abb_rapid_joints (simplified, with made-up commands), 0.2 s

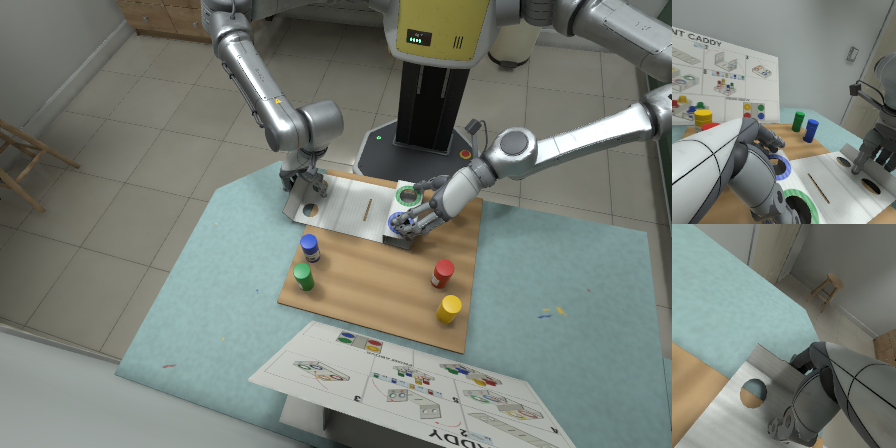R joints 94 52 -93 86 -89 91 -40, 626 -193 796, 0 29 -96, 1 -96 -29, 49, tips 13 18 134, 25 83 135, 7 84 135, -12 84 131. L joints 79 65 -97 117 5 -17 144, 625 43 845, -3 -75 -66, -99 12 -9, 104, tips 9 10 133, 25 -111 135, 7 -112 135, -11 -113 131. Torso joints 520. Base. Camera 1075 77 1524, -45 -22 -86, -31 95 -7
T_ROB_R: MoveAbsJ [94.2,52.3,-93.2,85.8,-88.8,91.3,-39.7], v10, fine, tool0;
T_ROB_R: g_MoveTo 48.8;
T_ROB_R: Set_thumb [13.3,18.5,133.8];
T_ROB_R: Set_index [24.7,83.3,135.2];
T_ROB_R: Set_middle [6.9,83.5,134.8];
T_ROB_R: Set_ring [-11.7,84.4,131.1];
T_ROB_L: MoveAbsJ [79.1,65.5,-96.7,117.3,4.7,-17.4,144.5], v10, fine, tool0;
T_ROB_L: g_MoveTo 103.7;
T_ROB_L: Set_thumb [8.8,10.0,133.0];
T_ROB_L: Set_index [24.8,-110.9,135.3];
T_ROB_L: Set_middle [7.0,-111.9,135.5];
T_ROB_L: Set_ring [-11.0,-113.5,131.2];
Set_torso [520.2];
Set_base [0.0,0.0,0.0];

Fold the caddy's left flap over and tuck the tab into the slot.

T_ROB_R: MoveAbsJ [91.8,56.3,-89.3,86.4,-84.6,86.9,-43.0], v80, fine, tool0;
T_ROB_R: g_MoveTo 53.7;
T_ROB_R: Set_thumb [12.9,15.8,133.8];
T_ROB_R: Set_index [24.9,85.5,135.2];
T_ROB_R: Set_middle [6.4,85.7,135.2];
T_ROB_R: Set_ring [-11.1,86.7,131.0];
T_ROB_L: MoveAbsJ [78.8,65.1,-97.1,117.0,5.2,-17.5,144.8], v30, fine, tool0;
T_ROB_L: Set_thumb [8.9,10.5,133.5];
T_ROB_L: Set_index [24.8,-112.0,135.3];
T_ROB_L: Set_middle [7.0,-112.1,135.5];
T_ROB_L: Set_ring [-20.0,-112.5,132.0];
Set_base [-0.1,-0.1,0.0];
